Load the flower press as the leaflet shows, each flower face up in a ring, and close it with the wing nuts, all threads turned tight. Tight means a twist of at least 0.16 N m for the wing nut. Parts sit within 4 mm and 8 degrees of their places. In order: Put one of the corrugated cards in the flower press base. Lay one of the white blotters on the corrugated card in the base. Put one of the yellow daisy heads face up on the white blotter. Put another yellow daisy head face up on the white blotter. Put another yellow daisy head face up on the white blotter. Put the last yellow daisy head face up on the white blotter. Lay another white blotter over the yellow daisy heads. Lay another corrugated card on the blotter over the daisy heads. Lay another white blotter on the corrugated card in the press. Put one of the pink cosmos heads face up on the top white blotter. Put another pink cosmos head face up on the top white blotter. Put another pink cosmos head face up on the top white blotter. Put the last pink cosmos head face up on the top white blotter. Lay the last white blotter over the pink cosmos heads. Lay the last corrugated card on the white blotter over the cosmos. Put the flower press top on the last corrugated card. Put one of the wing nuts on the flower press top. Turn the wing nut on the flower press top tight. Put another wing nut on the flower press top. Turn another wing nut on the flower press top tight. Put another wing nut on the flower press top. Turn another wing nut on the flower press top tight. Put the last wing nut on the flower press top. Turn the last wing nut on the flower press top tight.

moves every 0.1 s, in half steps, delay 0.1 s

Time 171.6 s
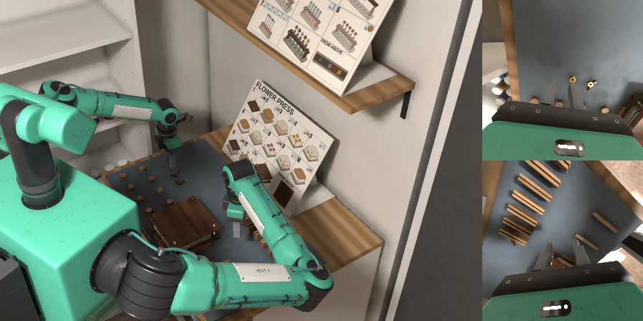C540 R498819545500600500480500402041e536773460 L439836641500600500554500416024e368740594

L514498480498486499500
L503498490500494500500
hold
hold
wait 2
L499506497
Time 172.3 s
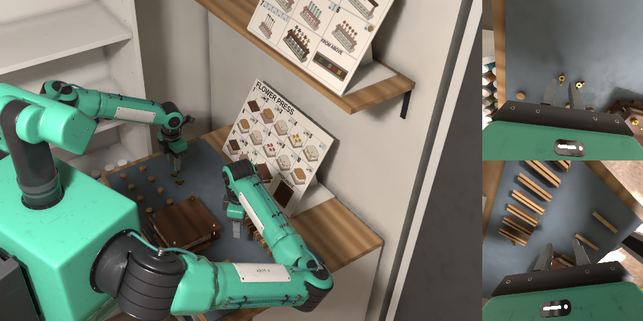C540 R498819545500600500480500402041e536773460 L442836635500600500565500424024e370740594

L498516499
L497524498
L497526498
L499520497
L499514497
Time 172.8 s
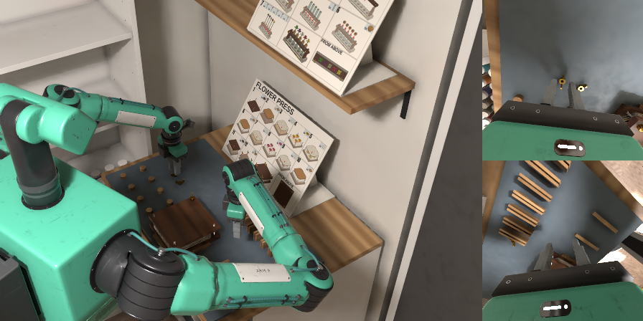C540 R498819545500600500480500402041e536773460 L442841636500600500565500424024e371743593

hold
hold
hold
L498498499500502500476
hold
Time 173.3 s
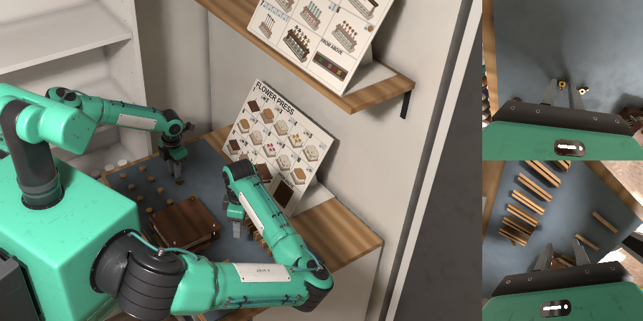C540 R498819545500600500480500402041e536773460 L442844635500600500565500424024e371745593

hold
hold
L499484493
L500460488
L501442470501498498500e482462511
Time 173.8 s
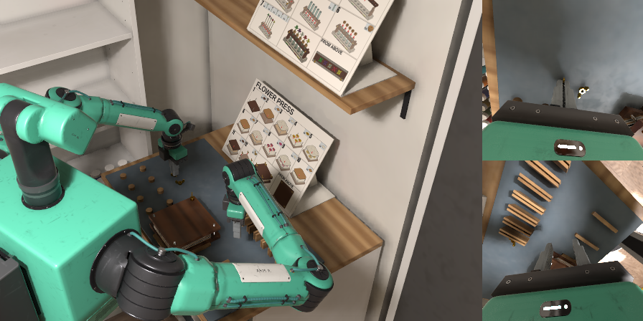C540 R498819545500600500480500402041e537773460 L442844636500600500564500423002e371744593

L504436440500496500500e476448510
L506438416500496500500
L510442405499496502500
L509454399499496502500
L509468395499496502500
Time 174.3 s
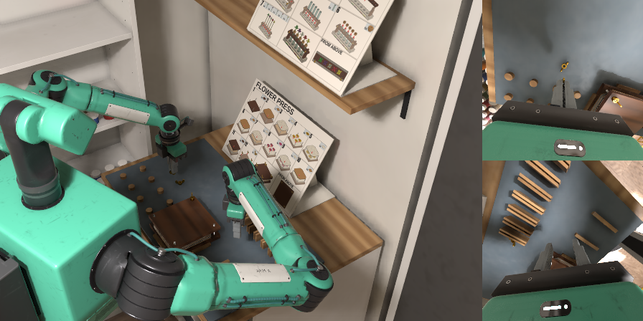C540 R498819545500600500480500402041e537773460 L443829622501600501566500425002e363731595

L510482393498496499500e504482500
L512492390498496499500
L510496389500496500500
L508500388499496502500
L509498390499496502500e533498498
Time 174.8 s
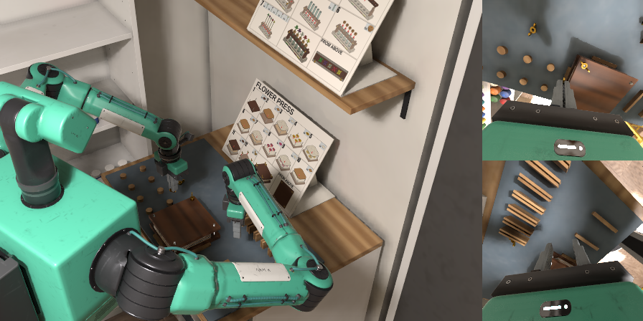C540 R498819545500600500480500402041e536773459 L447823590500600501569500428002e363727596

L511498391498496499500e541498496
L511498391498496499500
L511496391500496500500
L509498395500496500500
L508498404
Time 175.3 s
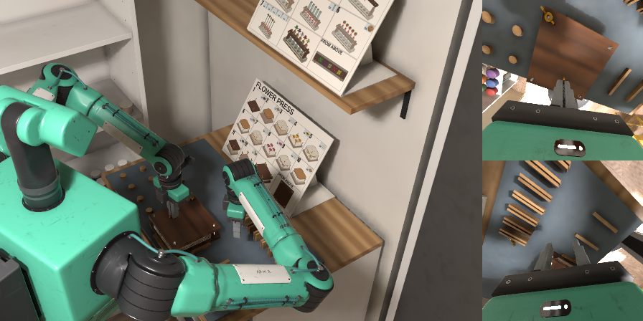C540 R498818545500600500480500402041e537774460 L450823561500600500572500430002e373727594

L505500427499498502500
L503500458
L501498482
L498498495
hold
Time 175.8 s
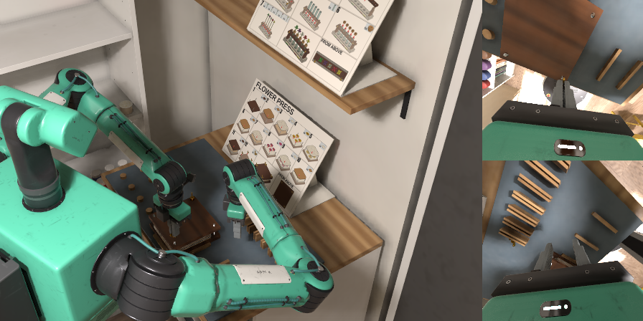C540 R499819545500600500480500402041e537774460 L452823545499600500573500432002e382729592

hold
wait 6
L497500501
hold
hold
hold
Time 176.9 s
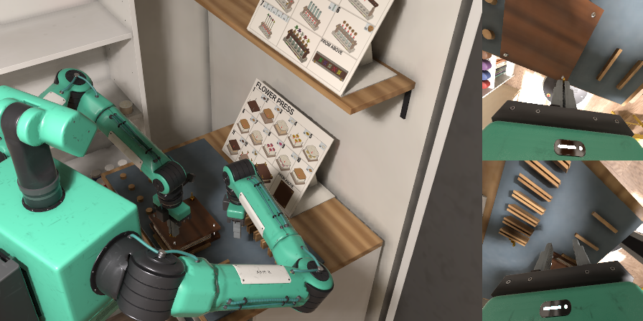C540 R498819545500600500480500402041e537774460 L451823545500600500573500432002e382729592

L498508496
L496520495e503510499
L497524498e503510499
L497522498501500498500
L497520498
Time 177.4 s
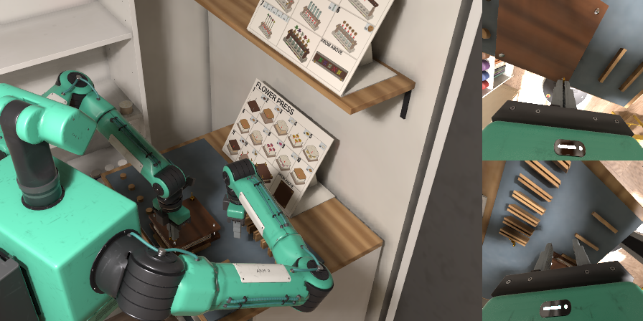C540 R499819545500600500480500402041e536773460 L451827545500600500573500432002e383731592

L499514497
hold
hold
hold
L498502499500546500500
L498502499500592500500e513482498
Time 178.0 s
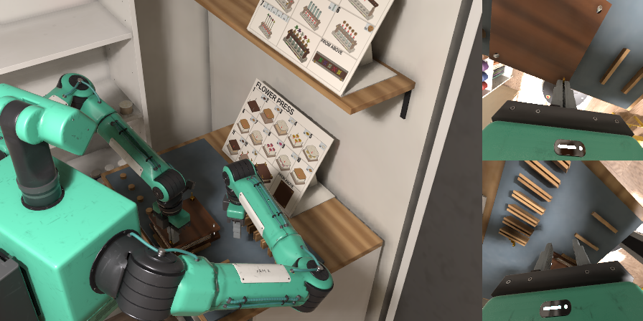C540 R498819545500600500480500402041e536773460 L451829545500600500573500432002e383733592

L498502499500610500500
L498502499500612500500e515474497
L498502499500612500500
L498502499503614499500
L498502499503614499500e514480496
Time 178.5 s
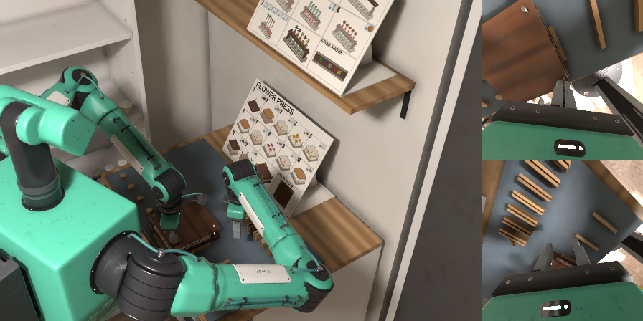C540 R498819545500600500480500402041e537774460 L451829545500600499496499400002e386727591

L498502499500612500500
L497502501500612500500e515478494
L497502501500612500500
L497502501502614501500
L498502499503614499500e505500498
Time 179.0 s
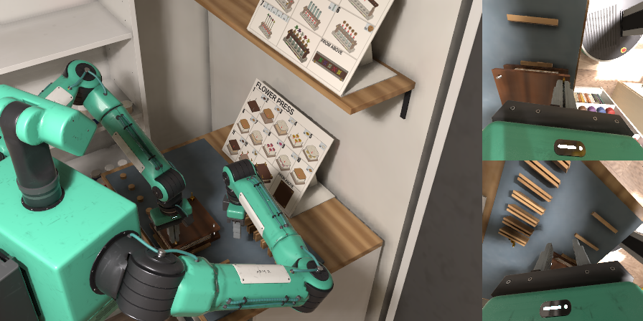C540 R499819545500600500480500402041e537774460 L451829545500600500407500463002e390721590

L497502501501612498500e497510501
L497502501500612500500
L497502501502612501500
L498502499502612501500e499506502
L497502501501614498500
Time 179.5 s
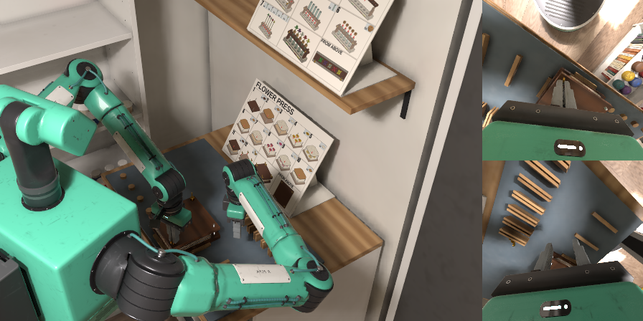C540 R498819545500600500480500402041e537774460 L451829545500600500422500562002e391720590

L497502501501614498500
L497500501500612500500
L497498501502604501500
L497498501501566498500
L497498501500526500500
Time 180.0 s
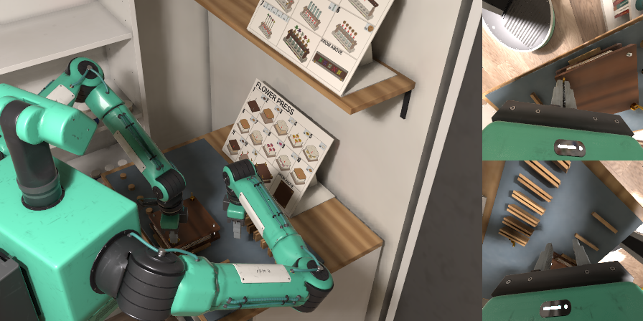C540 R499819545500600500480500402041e536773460 L451830545500600500513500599002e392719589

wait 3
L497496501
hold
hold
R498498499500500500469 L497496501503500499537
hold
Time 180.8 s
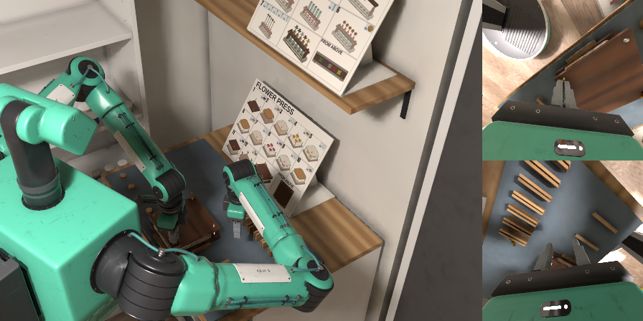C540 R499819545500600500480500402041e536773460 L451829545500600499524501597002e392718589

L497498498500500500500
hold
R500500509 L499498497500472500500
R504502530 L499498497500424500500
R507504557501498498500 L498498499500392500500e491518504
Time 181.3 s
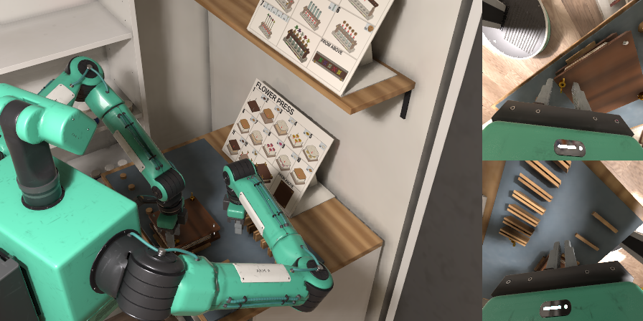C540 R499819545500600500480500402009e536773460 L451829545500600500521500598039e391718589

R510506579501496498500 L497500501500384500500
R512510592 L498498499500382500500
R515514596500498500500 L498498499500380500500e488524505
R512524592500496500500 L499498497501380498500
R513536588503496499500 L499498497500380500500
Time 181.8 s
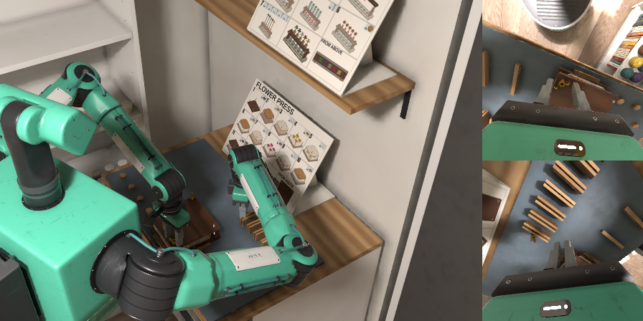C540 R502822567500600499482499402009e528770477 L451829545500600500421500561039e388724591

R512548573 L498500496500382500500e486526504
R510554559503498499500 L498500499500382500500e489518503
R507548541 L499498497500382500500
R504528521 L501498498500380500500
R502510505 L499498497500380500500e485528503
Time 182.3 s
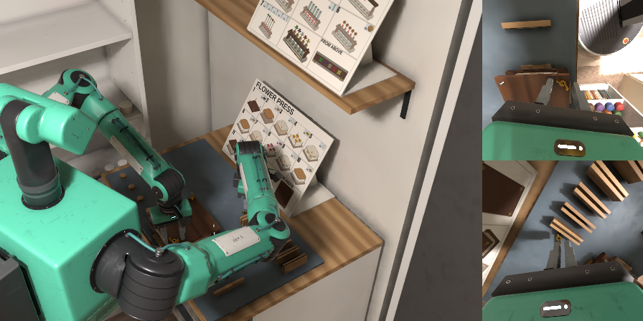C540 R505834586499600499484499401009e513769493 L451829545500600500411500455039e384730592

R500502500501500498500 L499498497500380500500
L500498496500382500500e488528500
L501498498500380500500
L498500499500380500500e487528499
L498500499500380500500
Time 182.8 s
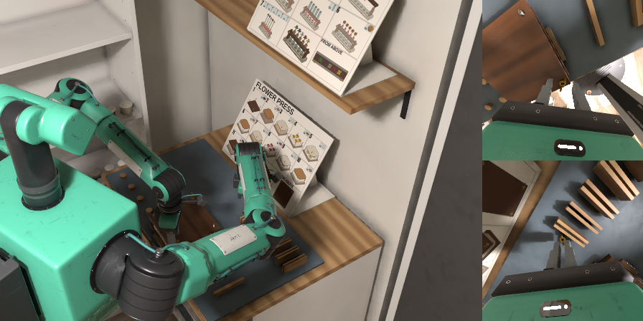C540 R505836587500600500484500401009e511769494 L451829545500600500502500400039e380738592

L499498497500382500500e487526499
L499498497500382500500
L501498498500380500500
L501500498500380500500e486532497
L499498497501382498500
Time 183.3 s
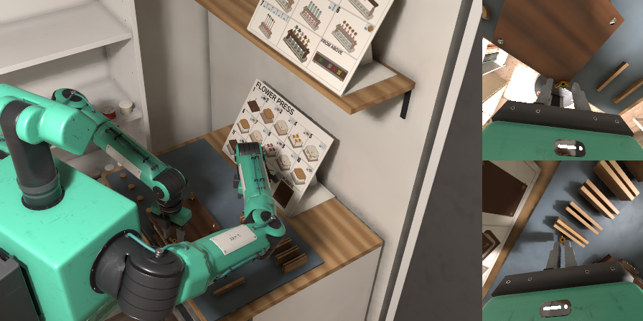C540 R505836587500600500484500401009e511769494 L451829545500600500591500458039e376746592

L499498497501382498500e487530495
L499500497500408500500
L501498498500454500500
hold
L499498497
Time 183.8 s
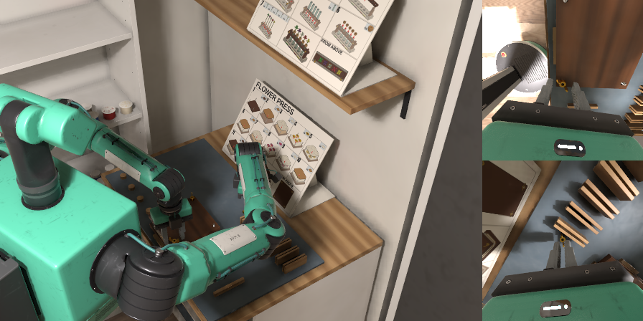C540 R505836587500600500484500401009e511769494 L451829545500600500590500543039e373753590

hold
L499498497500500500461
hold
hold
hold
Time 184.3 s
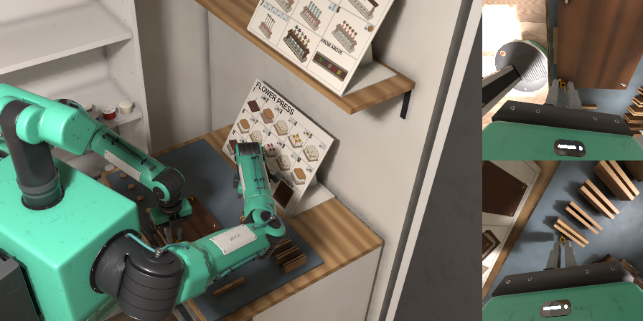C540 R505836587500600500484500401009e511769494 L451829545500600500590500543006e373753591

hold
hold
L499500497500528500500
L499500497500574500500e509478505
L498500496500608500500
L498500496502618501500
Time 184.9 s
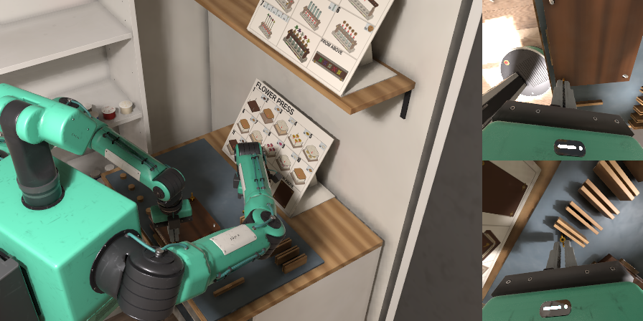C540 R505836587500600500484500401009e511769494 L451829545500600500598500519002e374751591

L498500496502618501500e516468504
L496500495502620501500
L495500497502620501500e517468503
L495500497501620503500
L494500499501620503500e518468501
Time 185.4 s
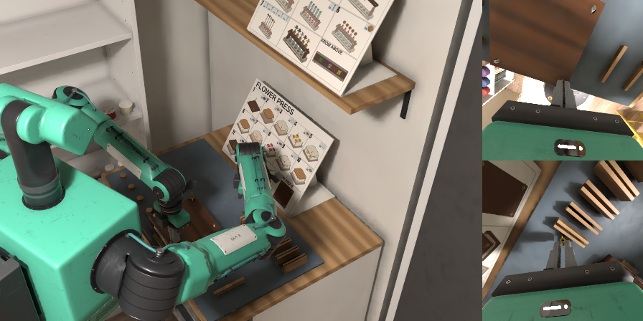C540 R505836587500600500484500401009e511769494 L451829545501600500560499420002e378742592

L492500498502620501500
L491500500502618501500
L493500501503618502500e520472497
L492500502503620502500
L492500502503620502500
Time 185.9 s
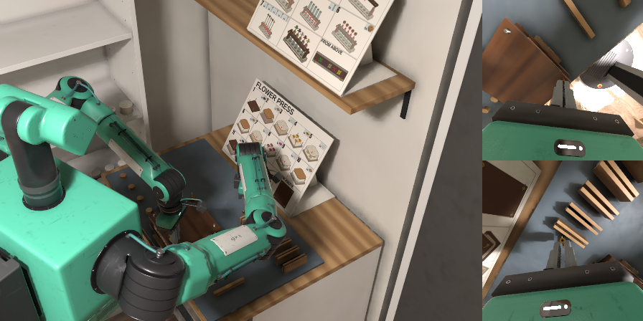C540 R505836587500600500484500401009e511769494 L452829544501600499454500411002e382735592

L494500503502618501500e519476495
L494500503502618501500
L495500504503620502500
L495500504503620502500e518472496
L497500505503618499500
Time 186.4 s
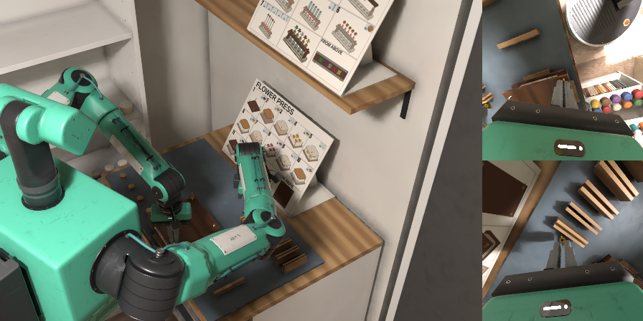C540 R505836587500600500484500401009e511769494 L451829544501600499400501491002e386728591

L497500505503618499500e517474494
L500500504503618499500
L500500504503620499500
L501500503503620499500e515480494
L501500503501620498500
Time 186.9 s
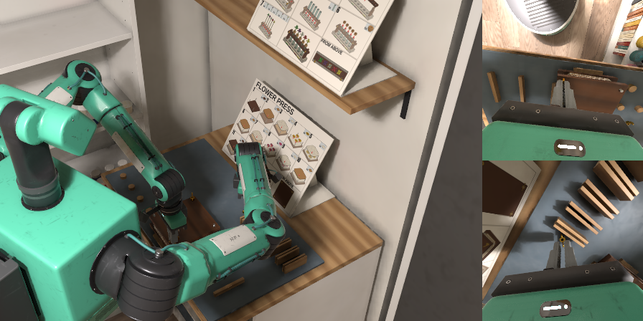C540 R505836587500600500484500401009e511769494 L450829544500600499459501591002e390721590

L502500501501592498500
L502500501501544498500e509490496
L503500499501512498500
hold
hold
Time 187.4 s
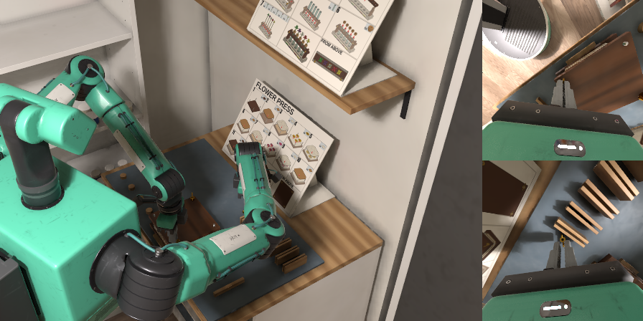C540 R505836587500600500484500401009e511769494 L450829545499600500522500597002e392717589

L499498497500500500500
hold
hold
hold
L501498498500500500537
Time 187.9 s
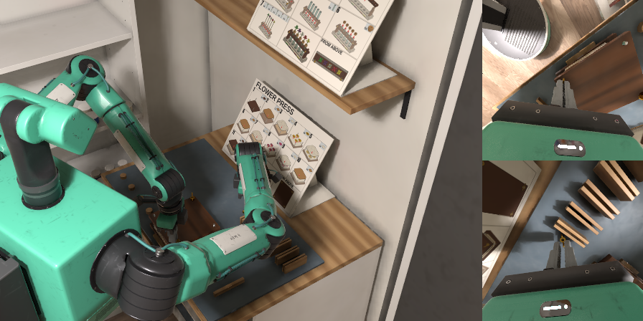C540 R505836587500600500484500401009e511769494 L450829545499600500523500597002e392717589

hold
hold
hold
L499500497501480498500
L501500498501434498500
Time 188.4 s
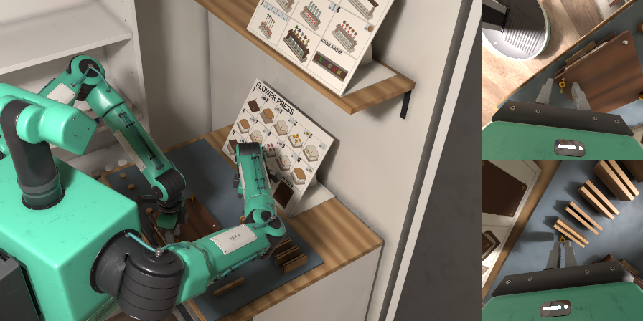C540 R505836587500600500484500401009e511769494 L451829545499600500521500598039e392717589

L501500498501396498500e487522507
L500500500500382500500
L499500497500382500500e491522504
L499498497500382500500
L499498497500380500500
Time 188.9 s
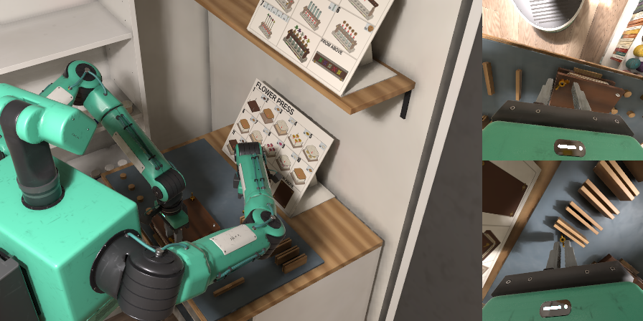C540 R505836587500600500484500401009e511769494 L451829545500600500431500572039e389722590

L499498497501380498500e483524506
L499500497500382500500
L499498497500380500500e489522503
L498500499500380500500
L501498498500380500500
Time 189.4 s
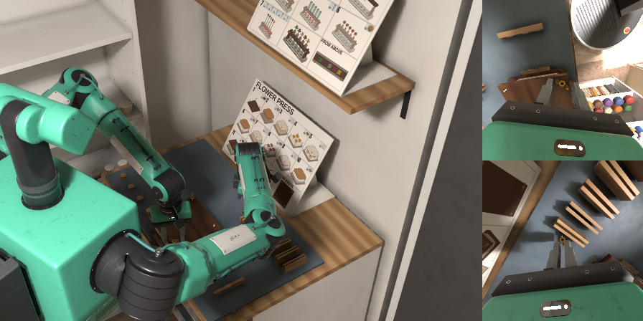C540 R505836587500600500484500401009e511769494 L451830545500600500402500479039e385728591

L499498497500380500500e485528503
L499498497500382500500
L499498497500382500500e488526500
L499500497500380500500
L499500497500380500500e487530499
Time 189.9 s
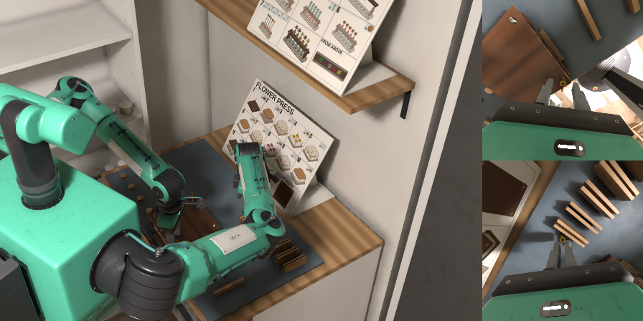C540 R505836587500600500484500401009e511769494 L451829545500600500487500401039e381736592

L500498500500380500500
L501498498500382500500e487528499
L499500497500382500500
L499498497500380500500e486532497
L499498497501380498500
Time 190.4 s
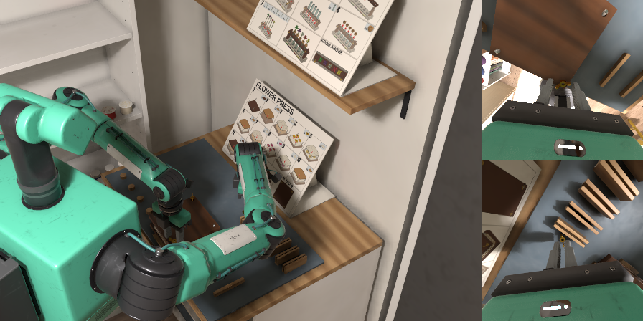C540 R505836587500600500484500401009e511769494 L451829545500600500577500437039e378744592

L499498497501382498500e486528497
L499500497498382499500
L501498498498398499500
L498498499500444500500
L499498497
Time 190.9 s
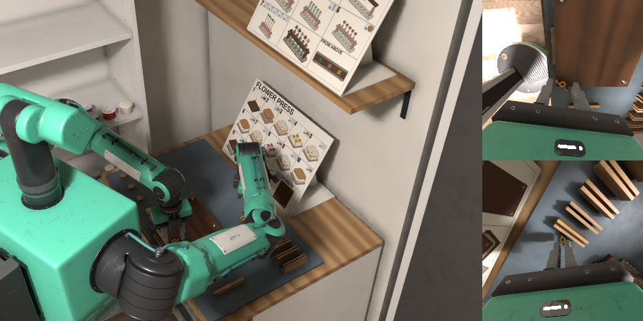C540 R505836587500600500484500401009e511769494 L451829545500600499591500542039e373753590

hold
hold
hold
L498498499500500500461
hold
hold
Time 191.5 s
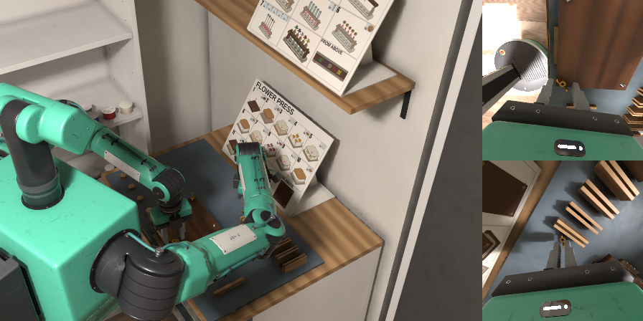C540 R505836587500600500484500401009e511769494 L451829545500600500590500544038e373753590

L502500497
L500500496500504500500
L500500496500542500500e510484503
L500500496500588500500
L500500496502614501500e518468505
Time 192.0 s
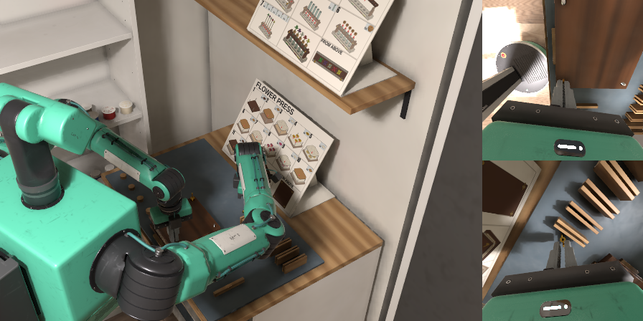C540 R505836587500600500484500401009e511769494 L451829545500600500594500533002e374752591

L498500495502620501500
L496500495500620500500e517468503
L494500494499620502500
L493500496501620503500
L491500495501620503500e517466503
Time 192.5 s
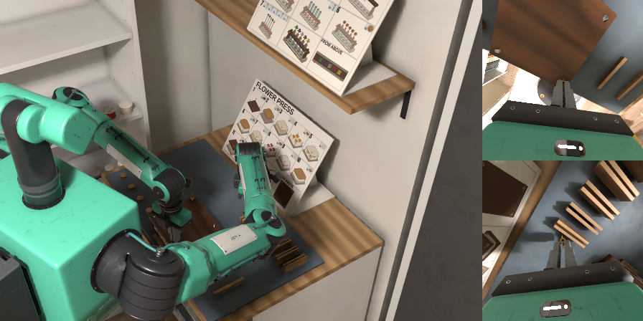C540 R505836587500600500484500401009e511769494 L452829545501600500573499431002e377743592

L490500497502620501500e518466501
L489500499503620502500e516472500
L488500500502620504500e516470500
L490500501502622504500e516468500
L490500501502622504500e517472498
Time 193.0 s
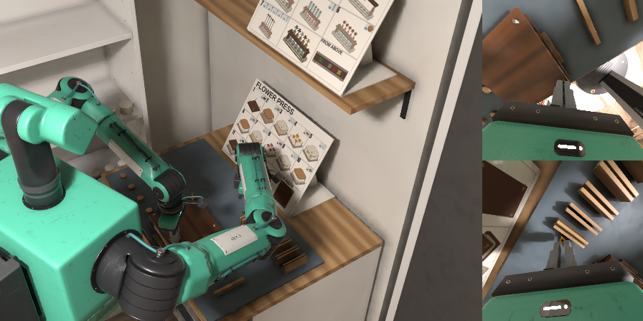C540 R506836587500600500484500401009e511769494 L452829544502600499470500405002e382735592

L492500502503620502500e518474496
L493500505503620502500
L494500506503620502500
L496500507502618501500e519474495
L496500507503618499500e517470494
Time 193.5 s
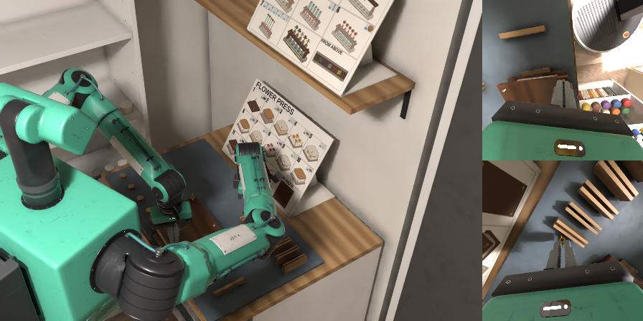C540 R505836587500600500484500401009e511768494 L451829544500600499401500487002e386729591

L498500508503620499500e517476494
L501500507503620499500e517476494
L501500507504620498500
L502500505504620498500
L502500504503620499500
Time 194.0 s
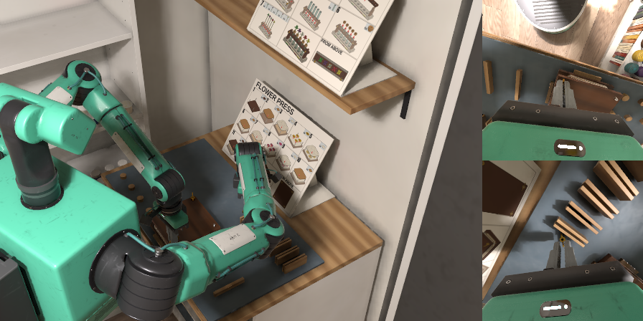C540 R505836587500600500484500401009e511768494 L450829544500600499445501583002e390721590

L503500502501616498500e516480493
L504500500501580498500
L503500499501534498500
L504500498
hold
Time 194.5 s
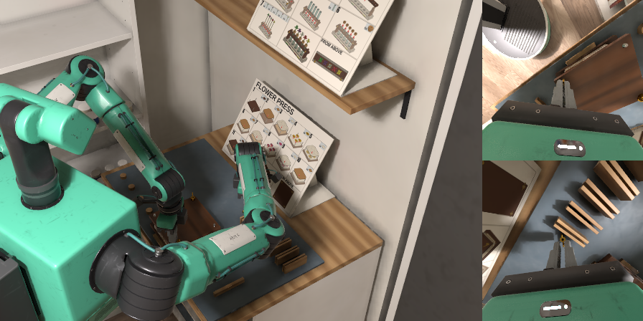C540 R505836587500600500484500401009e511769494 L450829545500600500522500598002e392717589

L499498497500500500500
hold
hold
hold
L499498497500500500537
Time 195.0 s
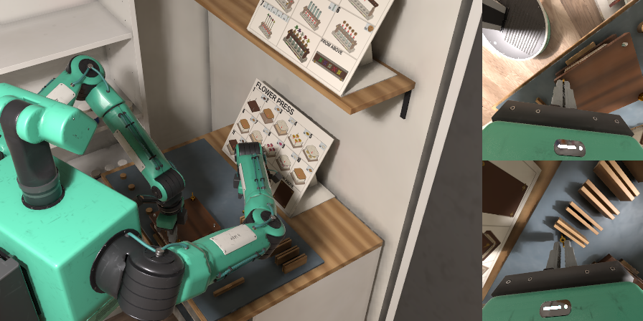C540 R505836587500600500484500401009e511769494 L450829545500600500522500597002e392717589

hold
hold
hold
hold
L501500498501468498500
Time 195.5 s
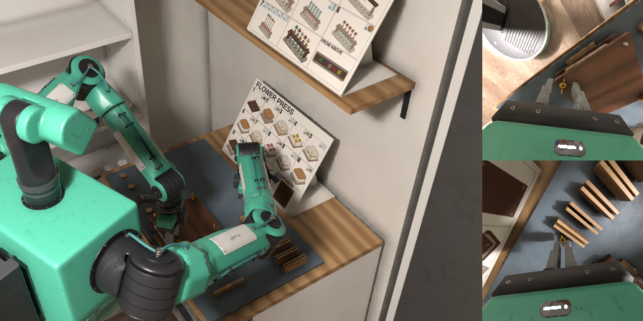C540 R505836587500600500484500401009e511769494 L450829545500600500523500597039e392717589

L504500498501420498500
L502500497500390500500e490520506
L501500498500382500500
L501498498500380500500
L499498497500380500500e485526506
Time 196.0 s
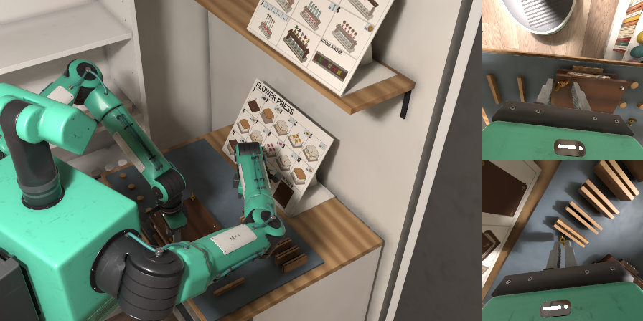C540 R505836587500600500484500401009e511769494 L451830545500600500443500582039e390721590

L498500499500380500500
L499500497501382498500e489524503
L499498497500382500500
L499498497500380500500
L499498497500380500500e487528502
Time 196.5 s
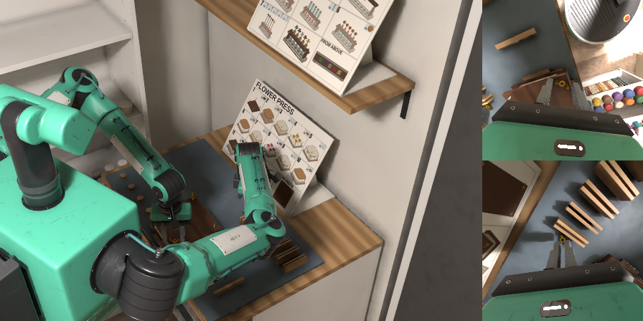C540 R505836587500600500484500401009e511769494 L451830545500600500401500484039e386728591

L499498497500382500500
L499498497500382500500e485526503
L498500499500380500500
L501500498500380500500e488528500
L499500497500380500500
